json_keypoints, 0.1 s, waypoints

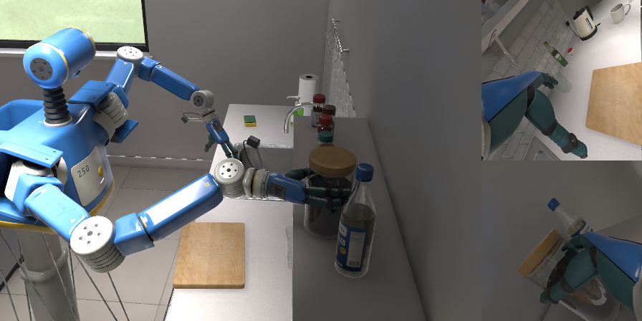R 844 -202 669, 84 54 0, 54 -84 -1, 95, tips 15 -10 123, 21 102 125, 4 98 125. L 408 411 338, 0 0 -100, -85 53 0, 96, tips 15 26 115, 21 -120 116, 4 -120 116. Base. Camera 875 -1145 1239, -21 85 -49, 97 24 0
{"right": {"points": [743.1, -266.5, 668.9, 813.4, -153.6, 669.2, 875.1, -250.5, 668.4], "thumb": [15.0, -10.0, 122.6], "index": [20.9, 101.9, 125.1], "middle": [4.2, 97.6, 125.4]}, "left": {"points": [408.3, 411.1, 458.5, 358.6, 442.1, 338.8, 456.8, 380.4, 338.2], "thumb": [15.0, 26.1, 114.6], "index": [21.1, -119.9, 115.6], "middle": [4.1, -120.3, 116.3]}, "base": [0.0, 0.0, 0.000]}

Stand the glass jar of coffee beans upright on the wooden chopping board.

{"right": {"points": [742.8, -267.6, 676.6, 815.8, -160.0, 676.6, 870.6, -243.8, 676.8], "thumb": [15.9, 17.4, 125.5], "index": [20.8, 84.2, 128.4], "middle": [4.2, 83.7, 125.4]}, "left": {"points": [409.6, 412.6, 457.6, 359.8, 443.5, 337.9, 458.1, 381.9, 337.4], "thumb": [15.1, 26.4, 114.4], "index": [21.0, -120.3, 114.8], "middle": [4.1, -120.2, 115.9]}}
